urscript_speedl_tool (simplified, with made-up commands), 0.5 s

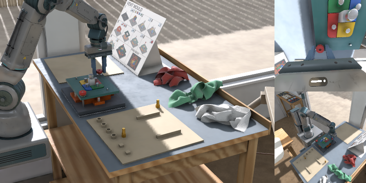R -169 735 1766, 0 100 -1, -89 0 -45, 35. Base. Camera 1674, 0 43 90, 100 0 0

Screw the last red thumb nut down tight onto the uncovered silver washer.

speedl(in_tool([0.000, -0.001, 0.001, 0.01, -0.01, -1.97]), a=5)
rq_move(174)
set_base([0.000, 0.000, 0.000])
